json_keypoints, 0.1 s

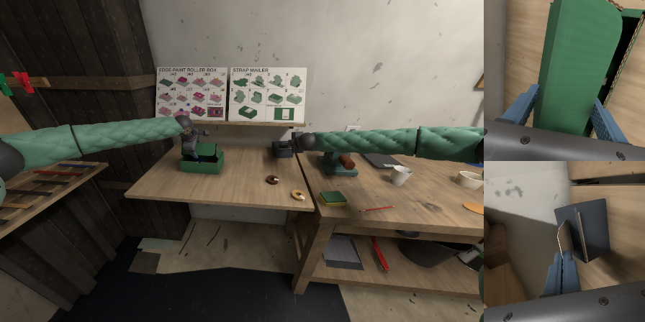R 969 -419 136, 90 -3 -44, -44 2 -90, 0. L 970 117 126, 50 -13 -86, -83 22 -52, 71. Base. Head -8 31. Camera 153 -15 539, 84 -12 -52, -14 -99 0
{"right": {"points": [860.7, -415.0, 188.3, 972.9, -418.9, 144.7, 964.1, -418.5, 126.6]}, "left": {"points": [909.7, 133.0, 229.2, 932.1, 127.1, 103.0, 1007.4, 107.4, 150.0]}, "base": [0.0, 0.0, 0.000], "head": [-0.141, 0.540]}

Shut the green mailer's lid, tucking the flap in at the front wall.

{"right": {"points": [860.8, -415.0, 188.5, 973.3, -418.9, 145.5, 963.9, -418.5, 126.2]}, "left": {"points": [907.5, 133.6, 222.1, 935.9, 126.7, 98.0, 1005.9, 108.1, 145.2]}, "base": [0.0, 0.1, 0.000], "head": [-0.138, 0.540]}
